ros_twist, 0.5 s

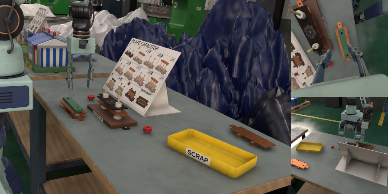R 354 250 117, 1 0 -100, -100 1 -1, 65. Base. Camera -79 -934 457, 51 81 -29, 86 -51 9

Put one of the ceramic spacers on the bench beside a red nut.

twist: {linear: {x: 0.156, y: -0.053, z: 0.082}, angular: {x: 0.00, y: 0.00, z: 0.00}}
gripper: {position: 0.065}
cmd_vel: {linear: {x: 0.000, y: 0.000}, angular: {z: 0.000}}
